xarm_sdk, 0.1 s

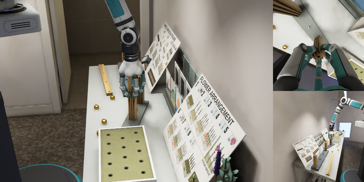R 461 -317 148, 0 -1 -100, -65 -76 0, 29, tips 0 -19 147, 22 -7 149, 14 20 149, -13 20 149, -22 -6 149. Base. Camera -77 -1439 784, 40 80 -45, 89 -45 -2
arm.set_servo_cartesian([461.5, -317.3, 148.2, 179.8, -0.3, -40.5])
arm.set_gripper_position(155)
arm.move_thumb(0.0, -18.9, 146.9)
arm.move_index(22.2, -6.5, 149.4)
arm.move_middle(13.6, 20.0, 149.2)
arm.move_ring(-12.9, 20.5, 148.8)
arm.move_little(-21.9, -5.9, 149.4)
base.move(0.0, 0.0, 0.0)

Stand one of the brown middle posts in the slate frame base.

arm.set_servo_cartesian([461.8, -316.5, 149.2, 179.9, -0.3, -40.5])
arm.set_gripper_position(76)
arm.move_thumb(0.0, -7.7, 141.9)
arm.move_index(16.3, -5.1, 147.3)
arm.move_middle(9.8, 10.9, 145.0)
arm.move_ring(-10.8, 14.8, 146.6)
arm.move_little(-15.3, -4.9, 147.1)
